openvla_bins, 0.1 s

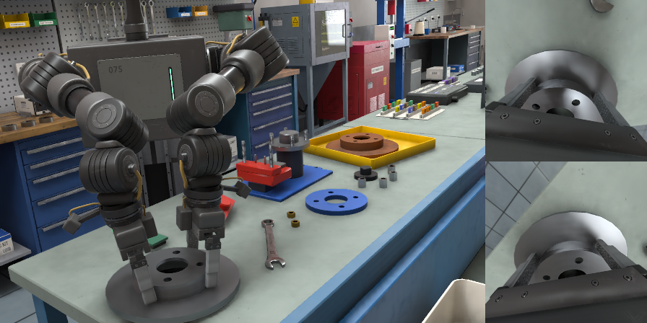R -176 207 848, 18 92 34, -36 -25 90, 110. L -75 189 884, -4 97 25, 36 25 -90, 110. Base. Camera 459, -7 -96 -29

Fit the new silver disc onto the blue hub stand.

128 125 128 128 128 128 254 128 125 127 128 128 128 254 128 128 128
